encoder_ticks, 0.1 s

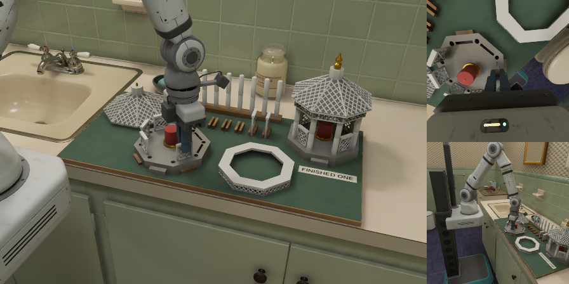R joints 38 31 129 0 20 3, 376 -248 873, 0 0 -100, -67 -74 0, 8. Torso joints 535. Base. Camera -342 -560 1413, 78 27 -56, 34 -94 2
2482,2397,3514,2053,2281,2087,8,535,0,0,2048

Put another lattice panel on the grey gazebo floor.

2482,2399,3513,2053,2278,2087,23,534,0,0,2048
